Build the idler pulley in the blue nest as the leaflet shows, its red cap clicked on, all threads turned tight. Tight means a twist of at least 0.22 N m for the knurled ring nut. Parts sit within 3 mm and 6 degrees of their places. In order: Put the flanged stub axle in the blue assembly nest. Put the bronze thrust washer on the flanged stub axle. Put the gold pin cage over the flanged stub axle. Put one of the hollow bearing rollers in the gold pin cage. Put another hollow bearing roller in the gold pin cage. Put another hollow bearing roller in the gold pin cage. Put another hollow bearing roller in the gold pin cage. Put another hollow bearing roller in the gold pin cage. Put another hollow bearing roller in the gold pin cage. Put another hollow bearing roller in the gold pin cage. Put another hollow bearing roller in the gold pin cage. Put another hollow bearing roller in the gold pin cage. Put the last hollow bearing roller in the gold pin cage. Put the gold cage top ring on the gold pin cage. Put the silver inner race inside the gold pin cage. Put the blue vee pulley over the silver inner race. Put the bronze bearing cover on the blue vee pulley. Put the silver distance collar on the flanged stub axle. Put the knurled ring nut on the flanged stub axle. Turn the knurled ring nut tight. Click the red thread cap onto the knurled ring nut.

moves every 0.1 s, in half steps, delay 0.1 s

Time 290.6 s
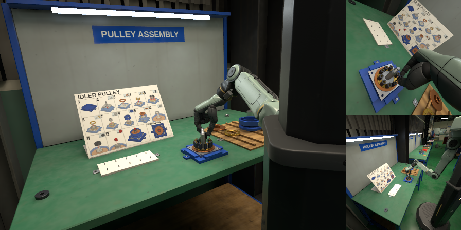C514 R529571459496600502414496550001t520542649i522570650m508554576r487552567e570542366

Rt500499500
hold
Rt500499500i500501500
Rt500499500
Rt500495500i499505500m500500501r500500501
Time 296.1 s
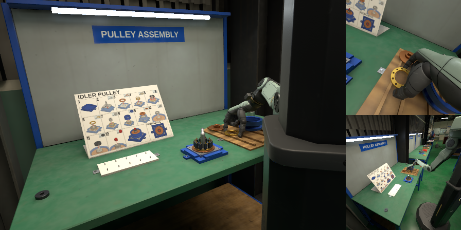C514 R567585494474596487453499588053t520507649i520604650m508552589r487549580e583532393

Rt499505500i500497500
Rt500501500i501501500
Rt500505500i501496500m500500499r500500499
Rt500510500i501491500m500500496r500500496
Rt500513500i501488500
R501496502t500513500m500500496r500500496
R501484502t500515499i500488499m500500496r500500497
R496468498t501514499m500500496r500500497
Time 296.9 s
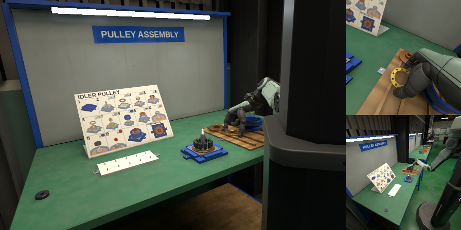C514 R567585494474596487453499588048t520510649i520601650m508553585r487549576e583532393

R492454494i501487499m500500496r500500497
R480442480m500500496r500501497
R463432463
R448432447m500500497r500501497
R437438438
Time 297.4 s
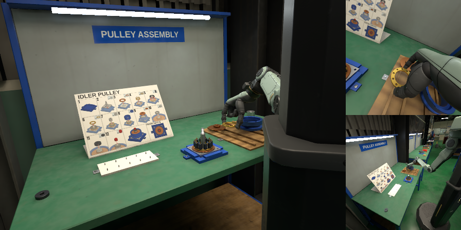C514 R562572490474596487453499588048t520510649i520601650m508553579r487550571e581534389

R433446433m500501498r500501497
R429454432
R428462430
R425470427
R424480426
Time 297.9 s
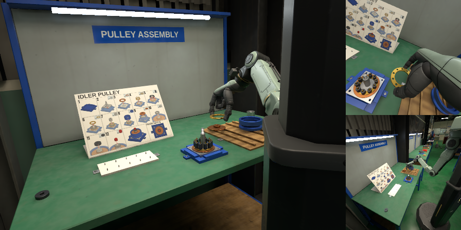C514 R544557471474596488453499588048t520510649i520601650m508554576r487551568e574539375

R425494427
R437512438
R455536457
R475554477
R491564492
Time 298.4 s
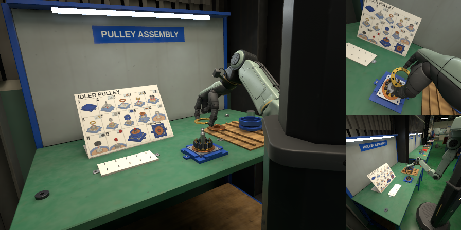C514 R526558453474596487453499588048t520510649i520601650m508554576r487551567e571543360

R500560497
R502550499
R500534500
R500514500
hold
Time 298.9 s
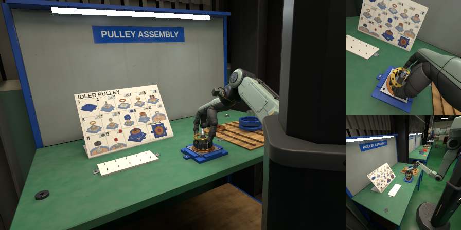C514 R525573452474596487452499588048t520510649i520601650m508554576r487551567e571543354

hold
hold
R500506500500502500500
R500510500499502498500
R500512497
R500510500
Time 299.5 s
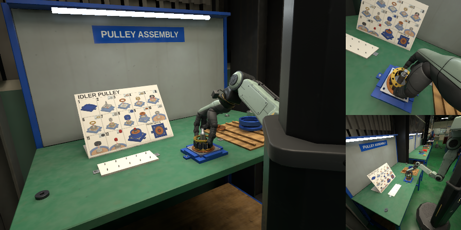C514 R525574452474596487453500588048t520510649i520601650m508554576r487551567e571543353

R500508500
hold
hold
hold
Rt500506500i500494500
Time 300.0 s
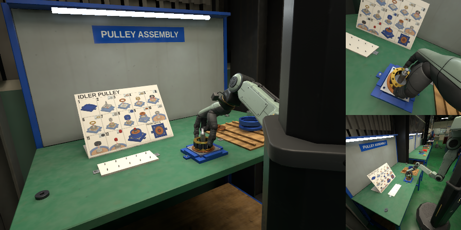C514 R525576452474596487453500588048t520510649i520601650m508554576r487551567e572544353

Rt500501500i500499500
Rt500499500i500501500
hold
Rt500499500i500501500
Rt500499500
Rt500495500i500505500m500500501r500500501
Rt500494500i500507500m500499506r500498506
Ri500505500m500500507r500499506
Rm500500507r500499507
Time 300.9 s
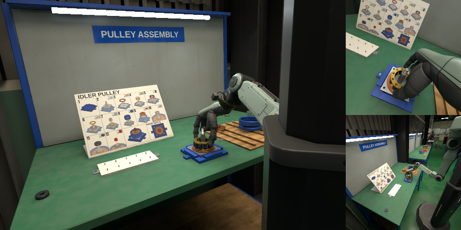C514 R525576452474596487453500588059t520503649i519609650m508553580r487549571e572544353

Rm500500507r500499506
Rt499500500m500499506r500499505
Rr500500503
Rr500500502
hold
R500488500t500504500i500497500
